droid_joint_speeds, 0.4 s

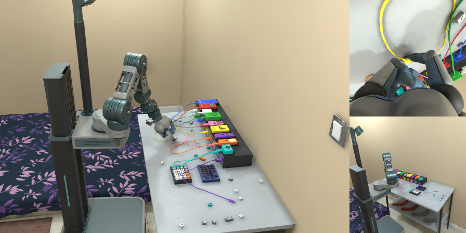R joints 60 -123 38 133 24 -12 50, 425 120 28, 52 13 -85, 82 21 53, 0, tips 0 21 128, 20 0 158, 0 -19 95, -20 0 157. Torso joints 585. Base. Camera 322 -1707 1115, 6 89 -46, 100 -6 2

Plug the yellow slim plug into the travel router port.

[0.01, 0.00, 0.03, 0.03, -0.01, -0.08, -0.03, 1.00, 0.000, 0.000, 0.000, 0.000, 0.000, 0.000, 0.000, 0.000, 0.000, 0.000, 0.000, 0.000, 0.000, 0.000, 0.000, 0.000]
